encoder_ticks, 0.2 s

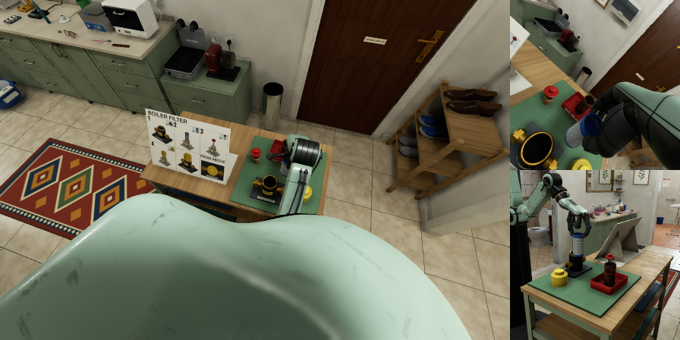R joints -24 5 125 4 -92 -6, 506 224 1109, 1 0 -100, 85 52 1, 47, tips 20 24 148, 31 89 150, 8 90 150, -13 52 67. Torso joints 837. Camera 80 43 1800, 37 32 -87, 65 -76 0
1779,2101,3470,2098,998,1977,47,20,24,148,31,89,150,8,90,150,-13,52,67,837

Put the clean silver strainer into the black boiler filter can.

1728,2058,3524,2088,982,1998,32,22,47,143,29,78,148,8,78,147,-13,52,67,838
